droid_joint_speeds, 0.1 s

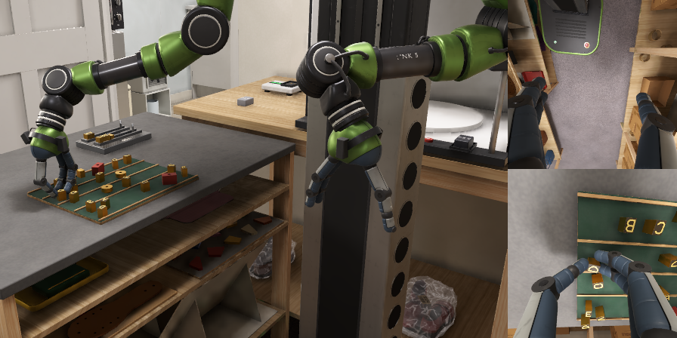R joints 47 3 72 37 -62 102, 393 -481 34, -6 -2 -100, -95 -30 6, 10, tips 0 -14 145, 12 11 145, -12 16 147. L joints -35 -32 118 -34 -109 -60, 224 189 138, 0 0 -100, 0 100 0, 126, tips 0 75 145, 12 -74 147, -12 -74 147. Torso joints 838. Base. Camera 955 643 533, -69 -63 -36, -68 74 0

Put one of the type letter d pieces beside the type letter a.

[0.00, -0.04, 0.17, -0.04, -0.10, 0.09, 1.00, 0.000, 0.000, 0.000, 0.000, 0.000, 0.000, 0.000, 0.000, 0.000, 0.00, 0.00, 0.00, 0.00, 0.00, 0.00, 0.00, 0.000, 0.000, 0.000, 0.000, 0.000, 0.000, 0.000, 0.000, 0.000, 0.000, 0.000, 0.000, 0.00]
